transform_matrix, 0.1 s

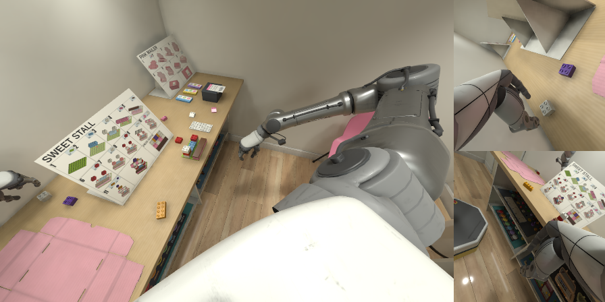R 434 -365 24, 0 -1 -100, 30 95 -1, 22, tips 14 24 134, 17 77 136, 7 47 80, -11 43 71. L 736 480 81, 26 14 -96, -45 89 1, 29, tips 13 -19 134, 16 -83 136, 7 -47 80, -11 -43 71. Base. Head -33 52. Camera 118 -40 649, 51 -33 -79, -54 -84 0
right matrix: -0.953 0.303 -0.001 0.434 0.303 0.953 -0.012 -0.365 -0.003 -0.012 -1.000 0.024; gripper: 0.022; thumb: 0.014 0.024 0.134; index: 0.017 0.077 0.136; middle: 0.007 0.047 0.080; ring: -0.011 0.043 0.071
left matrix: -0.856 -0.447 0.258 0.736 -0.426 0.894 0.138 0.480 -0.292 0.009 -0.956 0.081; gripper: 0.029; thumb: 0.013 -0.019 0.134; index: 0.016 -0.083 0.136; middle: 0.007 -0.047 0.080; ring: -0.011 -0.043 0.071
base: 0.000 0.000 0.000
head: -0.569 0.913

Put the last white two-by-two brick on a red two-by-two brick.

right matrix: -0.953 0.303 -0.001 0.434 0.303 0.953 -0.013 -0.365 -0.003 -0.012 -1.000 0.009; index: 0.016 0.078 0.136; ring: -0.011 0.043 0.072
left matrix: -0.856 -0.448 0.258 0.736 -0.426 0.894 0.138 0.480 -0.293 0.009 -0.956 0.066; ring: -0.011 -0.043 0.070
head: -0.566 0.912
